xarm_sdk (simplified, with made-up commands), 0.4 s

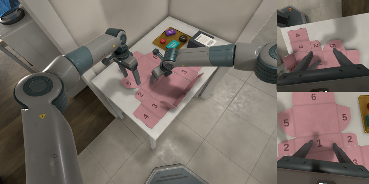R 769 -3 818, 31 15 -94, 43 -90 0, 90. L 725 155 907, -12 -10 -99, 75 64 -15, 90. Base. Camera 288 115 1539, 48 2 -88, -14 -99 -10
right.set_servo_cartesian([769.1, -2.7, 818.0, -180.0, -20.0, 25.6])
right.set_gripper_position(600)
left.set_servo_cartesian([725.2, 154.7, 907.4, -171.1, -0.1, 130.2])
left.set_gripper_position(597)
base.move(0.0, 0.0, 0.0)

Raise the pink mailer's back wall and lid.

right.set_servo_cartesian([769.7, -2.5, 809.0, -180.0, -19.9, 25.3])
right.set_gripper_position(601)
left.set_servo_cartesian([770.5, 174.6, 864.5, -175.9, -1.2, 145.0])
left.set_gripper_position(730)
